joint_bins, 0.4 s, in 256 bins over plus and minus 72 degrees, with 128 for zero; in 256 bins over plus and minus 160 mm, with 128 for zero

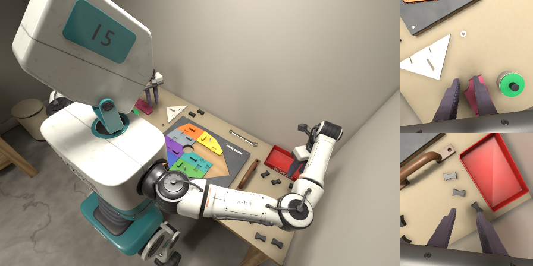R joints 86 67 -76 71 -95 99 -45, 486 -519 137, 0 0 -100, 75 -66 0, 44. L joints 102 53 -107 100 96 -81 116, 472 278 87, 0 -1 -100, -95 32 0, 28. Torso joints 390. Base. Camera -118 -414 882, 55 34 -76, 58 -81 5

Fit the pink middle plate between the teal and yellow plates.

128 128 128 128 128 128 128 88 124 142 128 122 125 129 135 56 128 128 128 128
